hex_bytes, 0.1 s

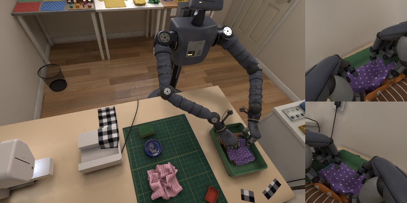R 563 864 324, 50 85 -15, 37 -37 -85, 22, tips 15 21 124, 15 73 125, 6 44 74, -10 40 66, -21 39 59. L 635 867 345, -31 87 -38, -8 37 92, 22, tips 15 -22 124, 15 -73 126, 7 -44 75, -10 -41 66, -22 -39 59. Base. Camera 1677, 6 81 58, 100 -8 0

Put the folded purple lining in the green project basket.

7FE7F67CB800800800C598008008008008008008008008008008008008008008007FE80A7D1800800800C6E800800800800800800800800800800800800800800800800800800
